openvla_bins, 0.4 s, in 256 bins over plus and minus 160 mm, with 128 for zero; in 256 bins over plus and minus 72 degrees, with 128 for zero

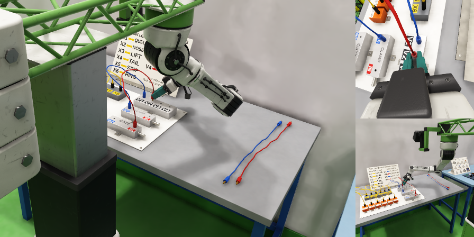R -104 -111 1849, -78 47 42, 19 -47 86, 14. Base. Camera 1813, 8 -85 -53

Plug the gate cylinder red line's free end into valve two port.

127 135 133 128 128 128 0 128 128 128
